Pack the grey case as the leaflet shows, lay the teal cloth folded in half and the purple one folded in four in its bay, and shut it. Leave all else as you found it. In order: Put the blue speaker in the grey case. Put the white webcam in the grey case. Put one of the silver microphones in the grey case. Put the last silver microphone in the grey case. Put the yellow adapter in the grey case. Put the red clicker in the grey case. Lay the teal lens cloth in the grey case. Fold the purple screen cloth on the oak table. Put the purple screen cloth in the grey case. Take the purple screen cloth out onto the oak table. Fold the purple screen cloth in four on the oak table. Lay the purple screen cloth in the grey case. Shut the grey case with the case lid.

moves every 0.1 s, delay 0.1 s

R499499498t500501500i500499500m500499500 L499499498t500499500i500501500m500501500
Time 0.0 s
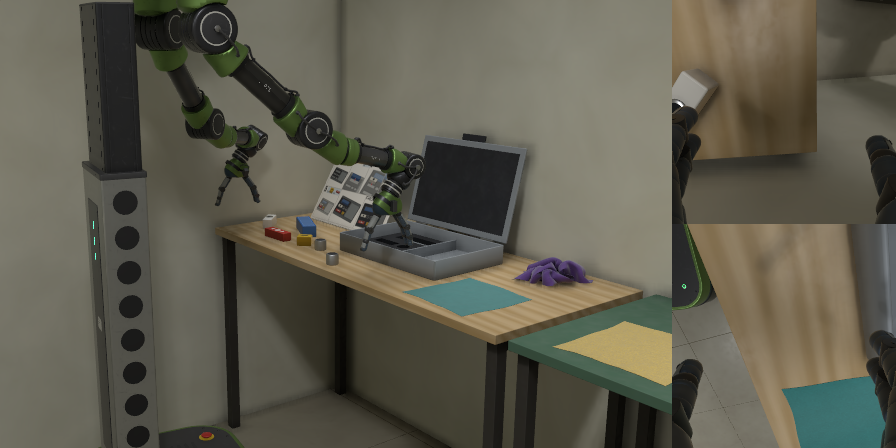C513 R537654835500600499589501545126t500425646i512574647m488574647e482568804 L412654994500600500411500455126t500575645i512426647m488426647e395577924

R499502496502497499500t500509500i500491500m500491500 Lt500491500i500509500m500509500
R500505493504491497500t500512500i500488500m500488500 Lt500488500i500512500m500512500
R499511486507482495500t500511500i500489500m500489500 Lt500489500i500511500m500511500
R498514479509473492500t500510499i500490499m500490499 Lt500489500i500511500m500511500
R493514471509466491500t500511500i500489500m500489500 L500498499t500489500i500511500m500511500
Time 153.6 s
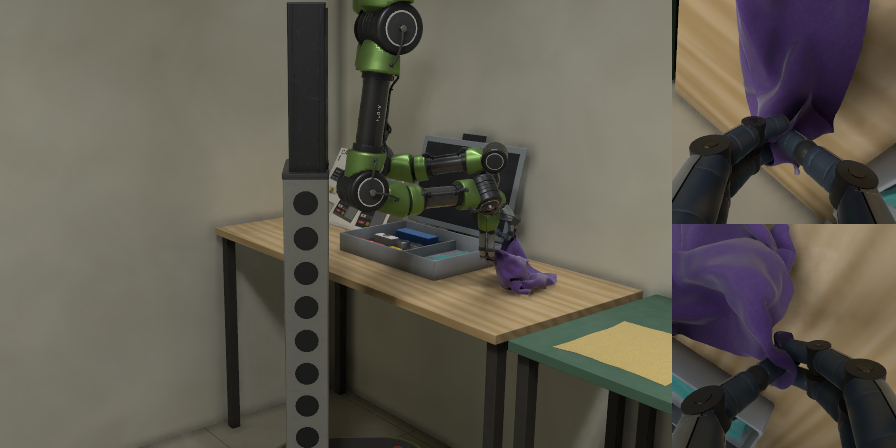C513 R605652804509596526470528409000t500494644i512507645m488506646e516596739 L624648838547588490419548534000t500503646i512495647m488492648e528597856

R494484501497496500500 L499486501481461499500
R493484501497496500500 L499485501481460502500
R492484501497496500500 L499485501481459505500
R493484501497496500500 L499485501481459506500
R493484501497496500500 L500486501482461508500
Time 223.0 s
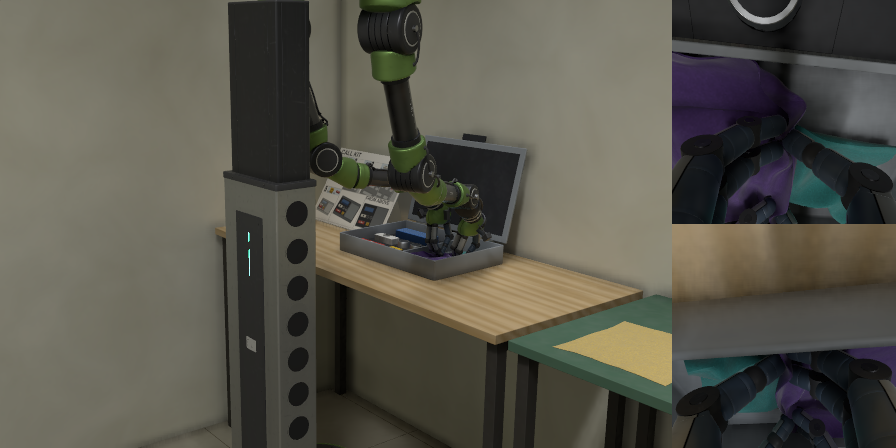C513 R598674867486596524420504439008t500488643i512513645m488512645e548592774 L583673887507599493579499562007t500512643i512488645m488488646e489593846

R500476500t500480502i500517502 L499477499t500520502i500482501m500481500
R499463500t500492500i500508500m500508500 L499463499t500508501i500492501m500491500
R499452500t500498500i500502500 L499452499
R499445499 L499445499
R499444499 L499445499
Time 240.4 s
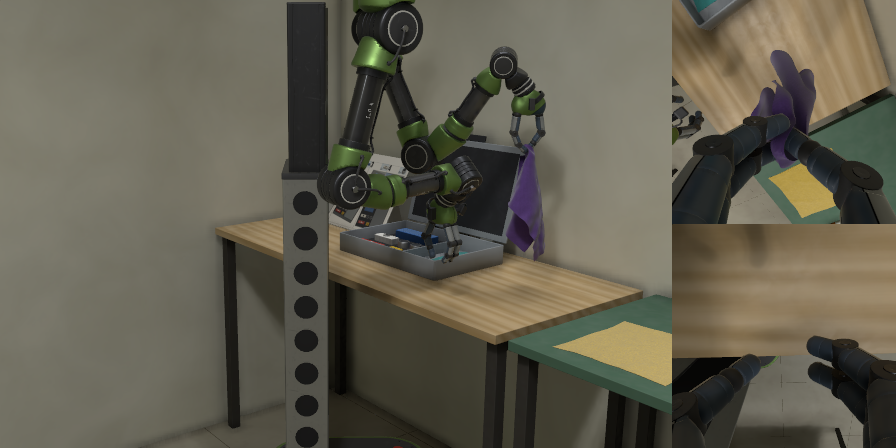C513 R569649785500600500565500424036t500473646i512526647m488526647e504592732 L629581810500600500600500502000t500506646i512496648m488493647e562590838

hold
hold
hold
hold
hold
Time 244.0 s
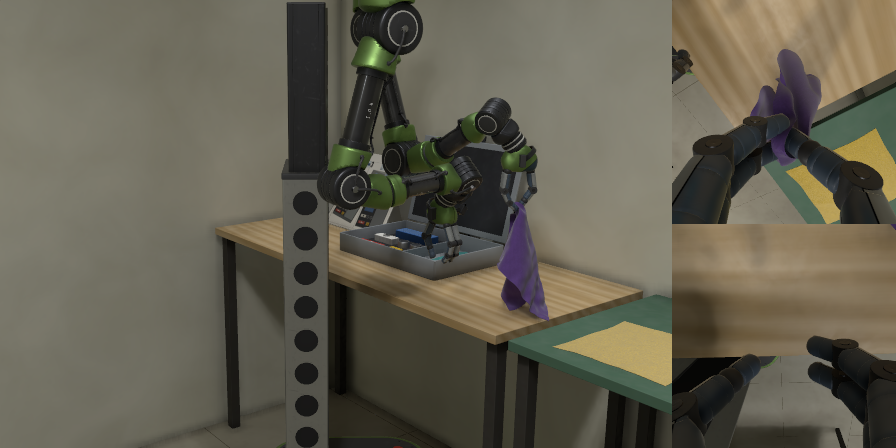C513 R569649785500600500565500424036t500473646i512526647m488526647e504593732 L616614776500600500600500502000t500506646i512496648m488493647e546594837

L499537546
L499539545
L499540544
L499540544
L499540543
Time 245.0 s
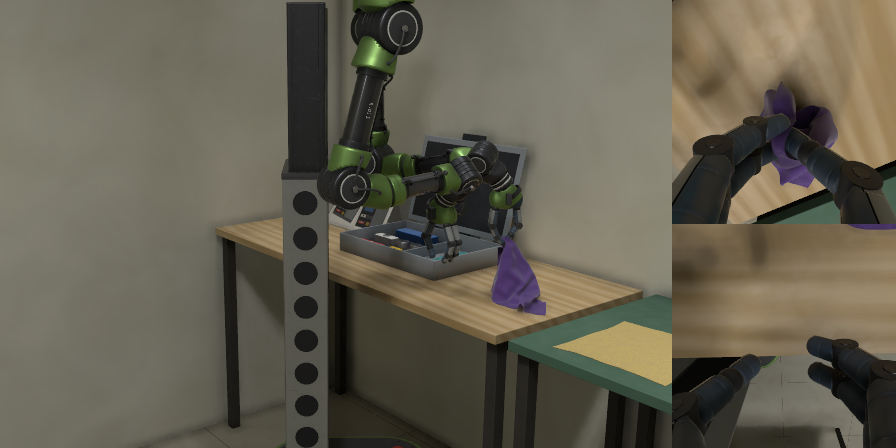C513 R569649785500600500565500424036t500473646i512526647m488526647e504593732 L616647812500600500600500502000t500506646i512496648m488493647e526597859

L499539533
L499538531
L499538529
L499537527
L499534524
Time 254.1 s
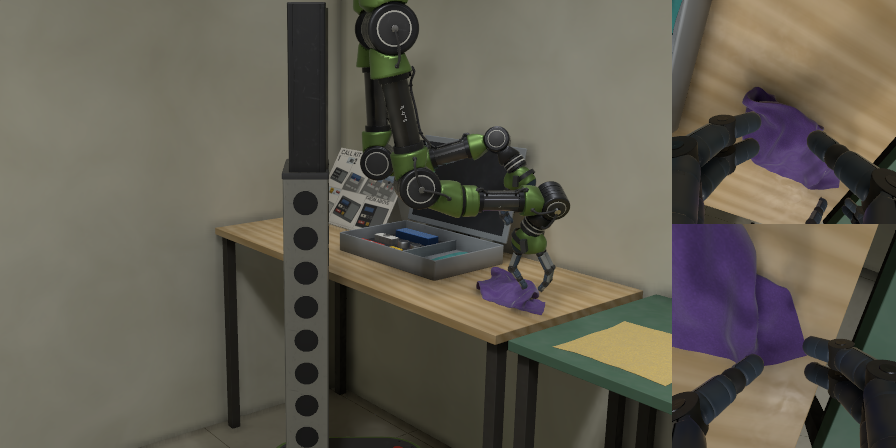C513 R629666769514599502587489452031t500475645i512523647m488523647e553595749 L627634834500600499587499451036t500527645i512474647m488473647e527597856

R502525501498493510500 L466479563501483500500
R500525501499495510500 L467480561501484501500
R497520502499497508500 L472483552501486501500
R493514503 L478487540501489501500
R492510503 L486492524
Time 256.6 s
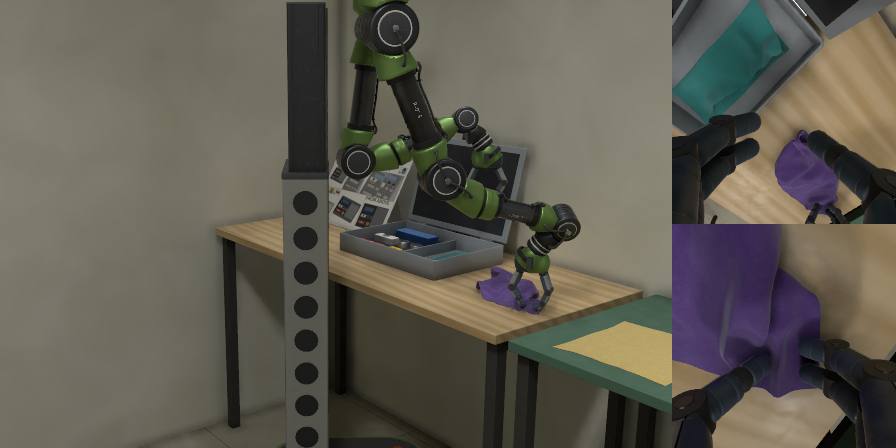C513 R627678771500600499592500460018t500483645i512519646m488518646e564591751 L612624863500600500597500476036t500527645i512474647m488473647e514596853

Rt500505500i500496500m500496500
Rt500504500i500496500m500496500
Rt500504500i500496500m500496500
Rt500504501i500496501m500496501
Rt500504501i500496501m500496501
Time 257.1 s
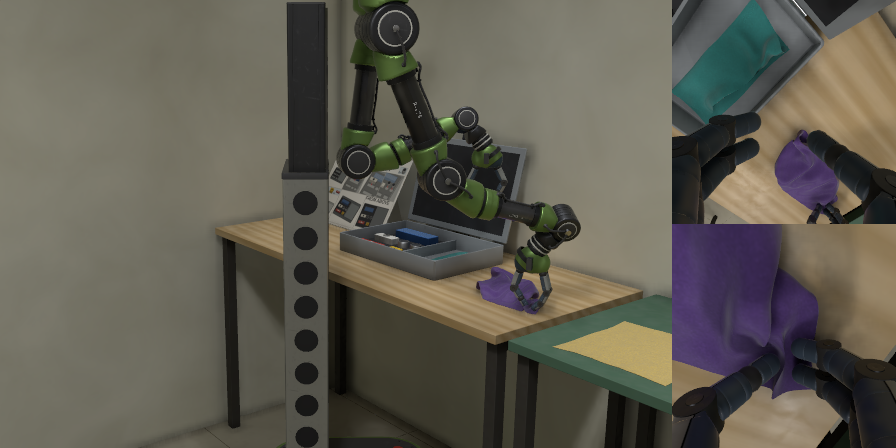C513 R627678771500600499592500460006t500489645i512513646m488512646e564591751 L612624863500600500597500476036t500527645i512474647m488473647e514596853

Rt500504500i500496500m500496500
Rt500505500i500495500m500495500
Rt500506500i500495500m500494500
Rt500501500i500495500
Rt500500499i500493499m500496499
Ri500492499m500498499
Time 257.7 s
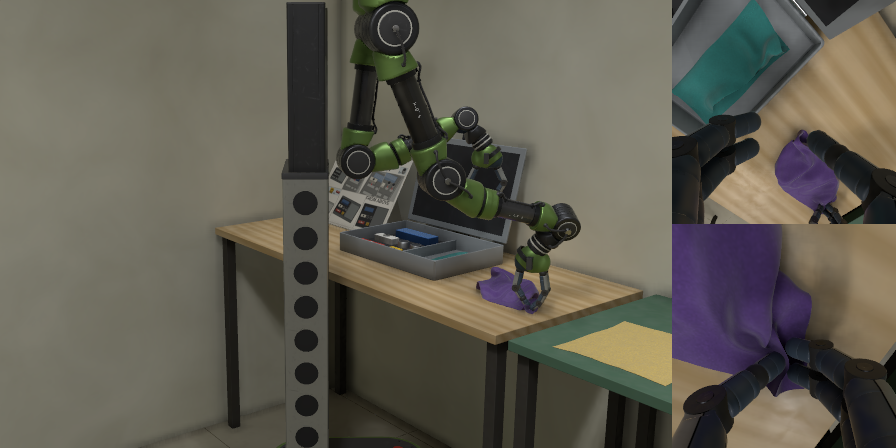C513 R627678770500600499592500460000t500491646i512509648m488508648e564591751 L612624863500600500597500476036t500527645i512474647m488473647e514596853

Rt500503499i500497499m500497499
Rt500513495i500491496m500490496
Rt500523488i500484491m500483492
Rt500528482i500478488m500478488
Rt500527483
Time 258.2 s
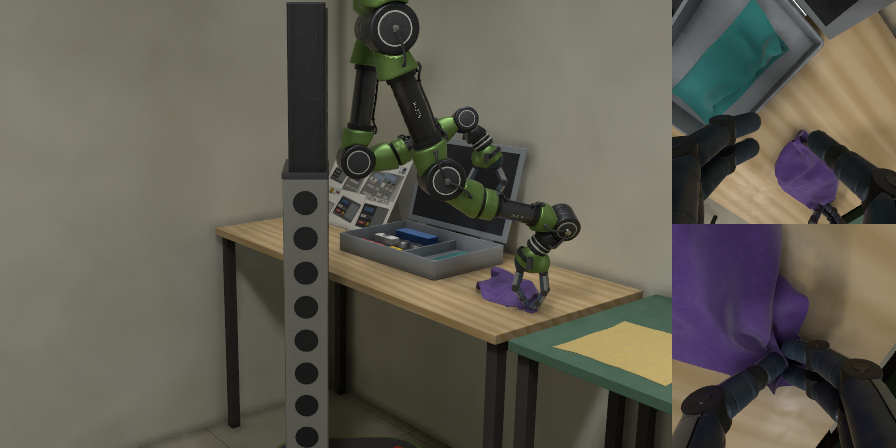C513 R627678771500600499592500460000t500493645i512506646m488505646e564591751 L612624863500600500597500476036t500527645i512474647m488473647e514596853

R499501499m500480489
R497493501500503500500
R497483503500507499500
R496473505501512497500
R496467507501516496500 L499499500
R496463508501522497500
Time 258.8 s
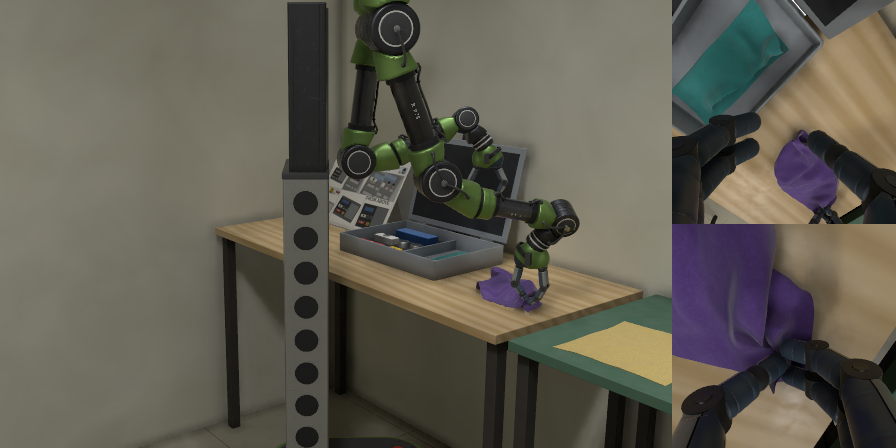C513 R627673772502600500588498452000t500494645i512506646m488505646e558593750 L613624863500600500597500476036t500527645i512474647m488473647e514596853

R497460510501526499500
R498459510501530502500
R499458511501531504500
R500458511501533504500
R500458512501534503500
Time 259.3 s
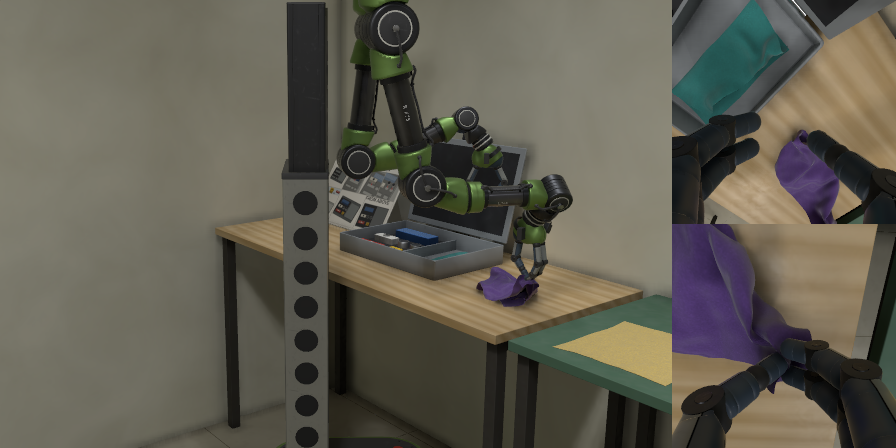C513 R626656776501600499563499422000t500494645i512506646m488504646e551595749 L613624863500600500597500476036t500527645i512474647m488473647e515596854

R499457512501535501500
R500456513500535500500
R500456514500534500500
R503454516500532500500
R505453517501529500500
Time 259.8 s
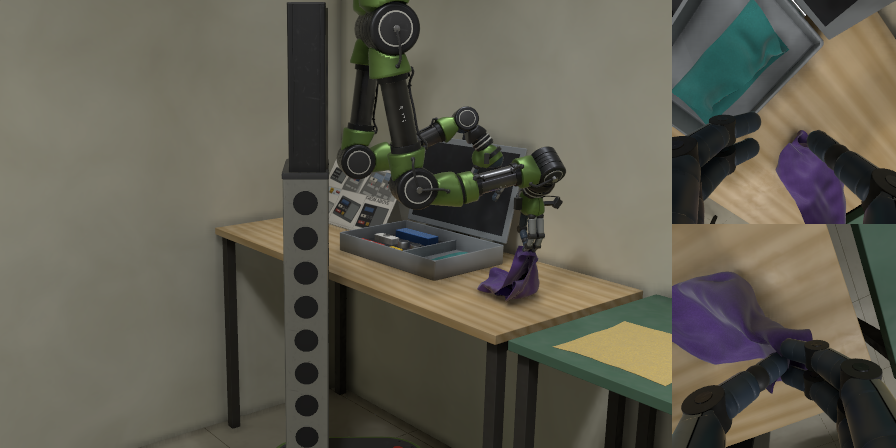C513 R627638781500600499518499402000t500494644i512506646m488504645e546596749 L612624863500600500597500476036t500527645i512474647m488473647e515596854

R506451519501527500500
R508449521501524500500
R509448523500522500500
R510447524500521500500
R511447525500520500500
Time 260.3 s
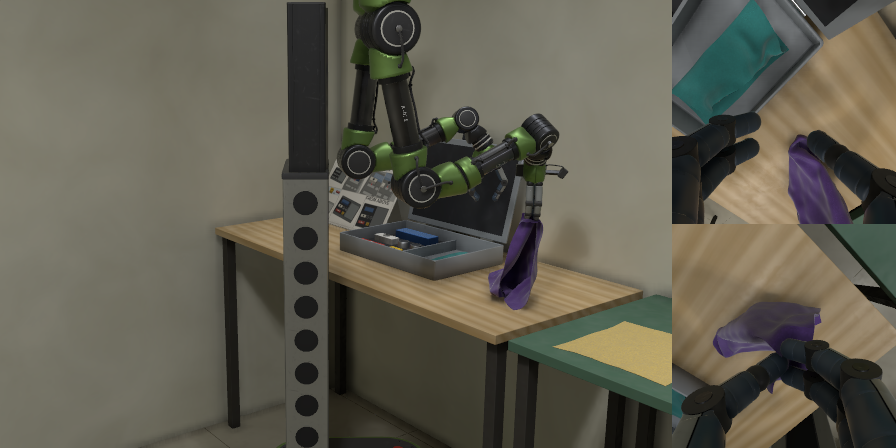C513 R630618789500600499482499402000t500494644i512506646m488504645e551595751 L613624863500600500597500476036t500527645i512474647m488473647e515596854

R513446525500520500500
R515447525500519500500t500525485
R517448525500517500500
R520451524500515500500
R523453524500513500500
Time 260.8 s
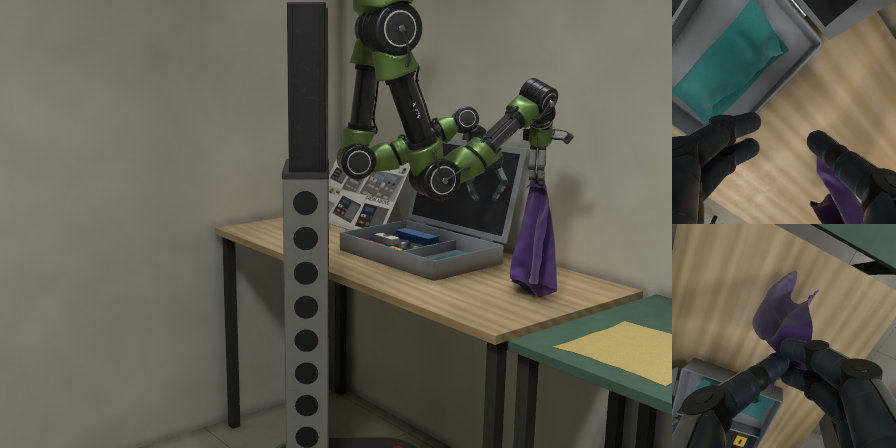C513 R637596800500600499456499410000t500494644i512506646m488504645e565590759 L613624863500600500597500476036t500527645i512474647m488473647e515596854

R526455524501512500500
R528455524500511500500
R529457523500510499500
R526462521500509499500
R521469516500507499500
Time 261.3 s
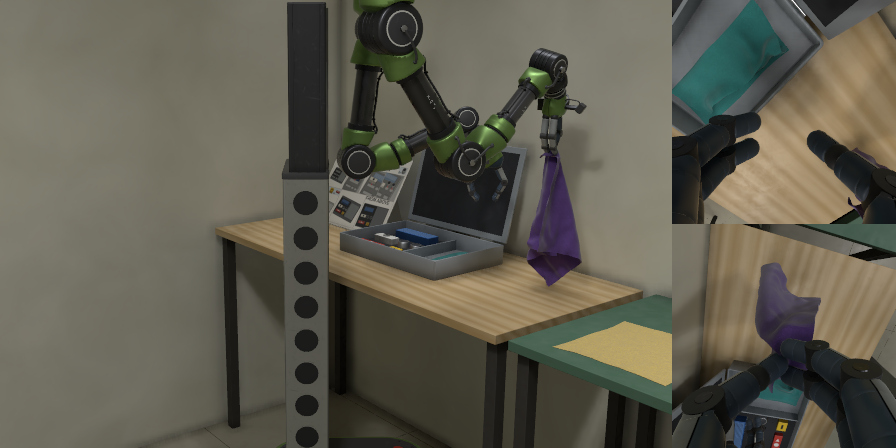C513 R648578810500600499442499419000t500494644i512506646m488504645e581579769 L613624863500600500597500476036t500527645i512474647m488473647e514596853

R513480510
hold
hold
R499498499
hold
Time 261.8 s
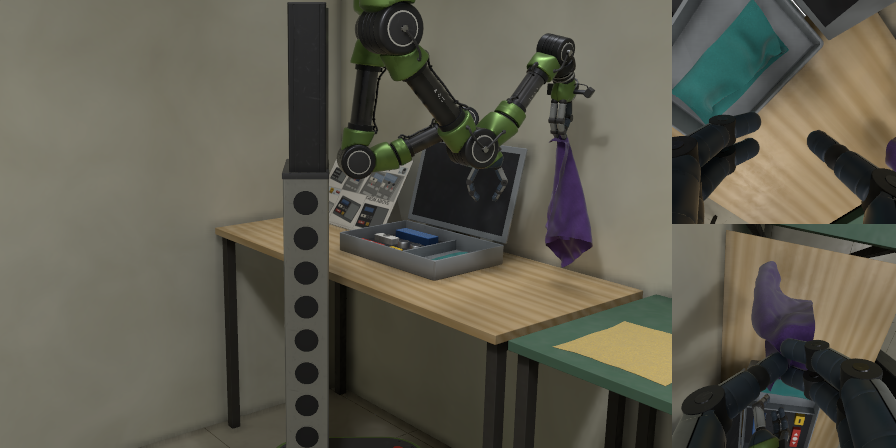C513 R653572813500600499438499422000t500494644i512506646m488504645e585575772 L613624863500600500597500476036t500527645i512474647m488473647e514596853

hold
hold
hold
R499500498
hold
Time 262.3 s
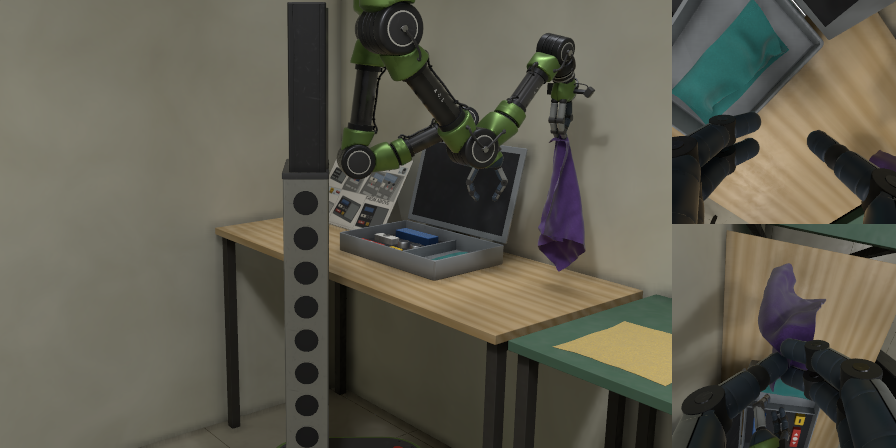C513 R653572813500600499438500422000t500494644i512506646m488504645e585575772 L613624863500600500597500476036t500527645i512474647m488473647e514596853

hold
hold
hold
hold
hold
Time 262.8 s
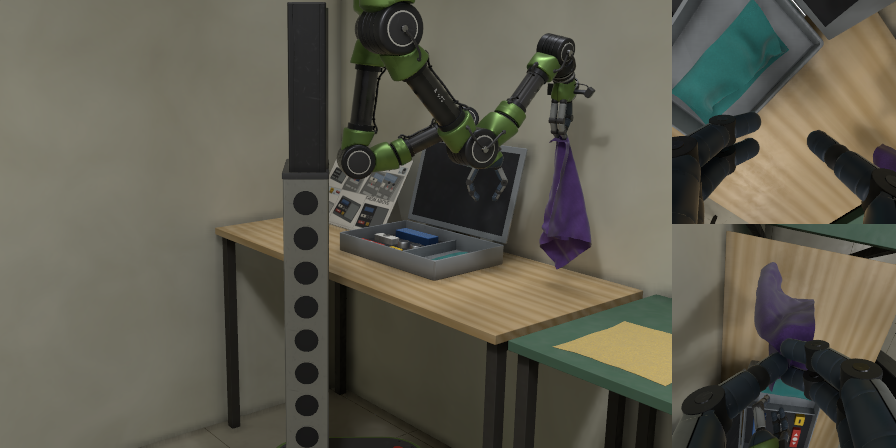C513 R653572813500600499438500422000t500494644i512506646m488504645e585575772 L613624863500600500597500476036t500527645i512474647m488473647e514596853

hold
hold
hold
hold
hold
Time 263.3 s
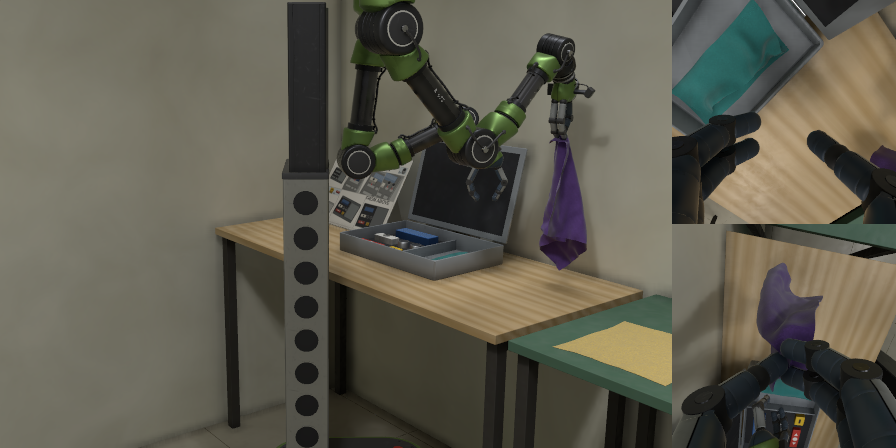C513 R653572813500600499438500422000t500494644i512506646m488504645e585575772 L613624863500600500597500476036t500527645i512474647m488473647e514596853

hold
hold
hold
hold
hold
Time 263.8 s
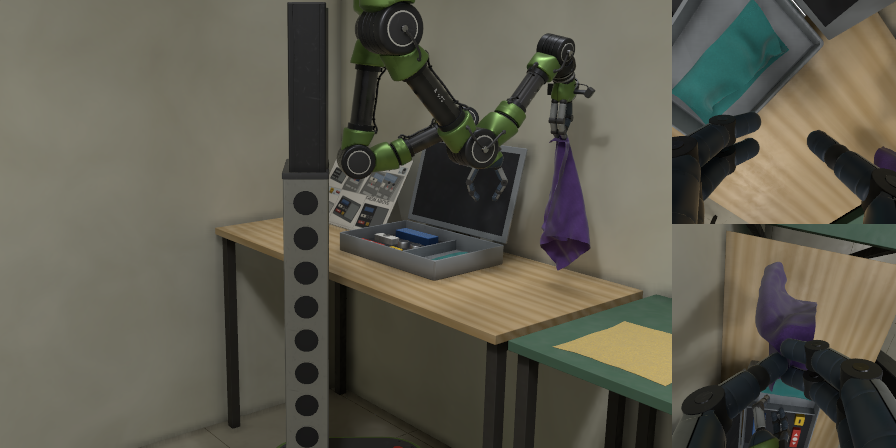C513 R653572813500600499438500422000t500494644i512506646m488504645e585575772 L613624863500600500597500476036t500527645i512474647m488473647e514596853

hold
hold
hold
hold
hold
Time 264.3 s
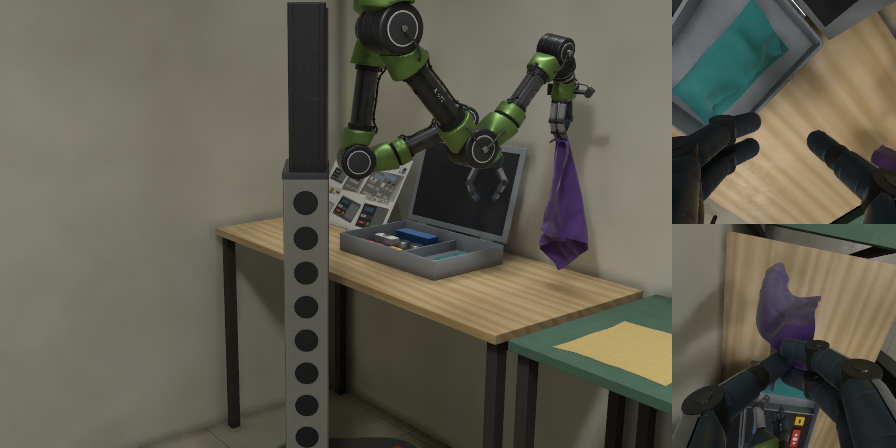C513 R653572813500600499438500422000t500494644i512506646m488504645e585575772 L613624863500600500597500476036t500527645i512474647m488473647e514596853

hold
hold
hold
hold
hold
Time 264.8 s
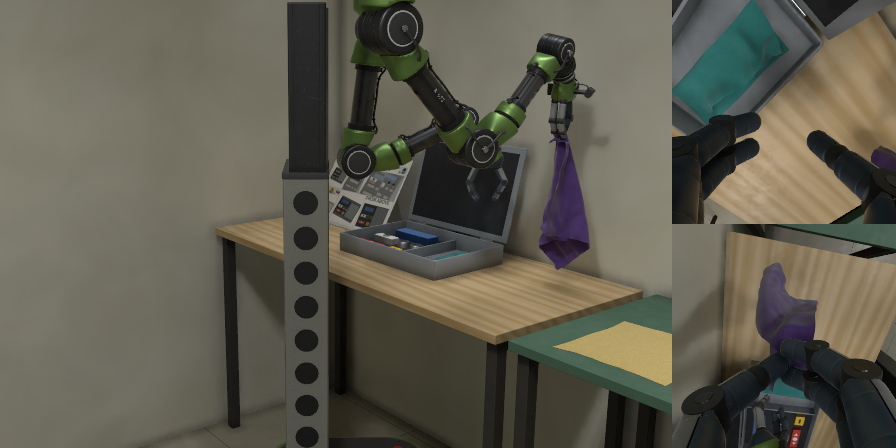C513 R653572813500600499438500422000t500494644i512506646m488504645e585575772 L613624863500600500597500476036t500527645i512474647m488473647e514596853

hold
hold
hold
hold
hold
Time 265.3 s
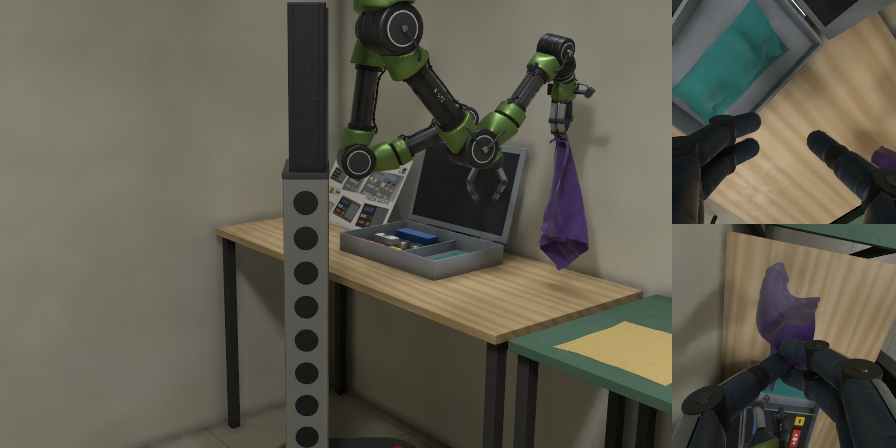C513 R653572813500600499438500422000t500494644i512506646m488504645e585575772 L613624863500600500597500476036t500527645i512474647m488473647e514596853

hold
hold
hold
hold
hold
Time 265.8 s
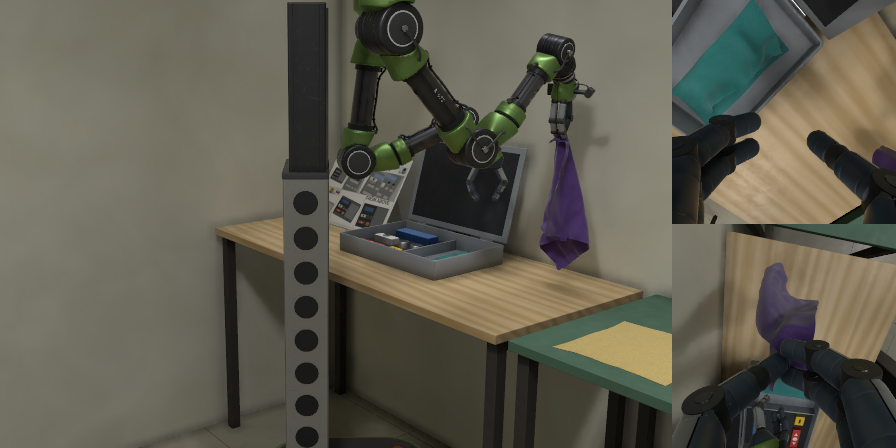C513 R653572813500600499438500422000t500494644i512506646m488504645e585575772 L613624863500600500597500476036t500527645i512474647m488473647e514596853

hold
hold
hold
hold
hold
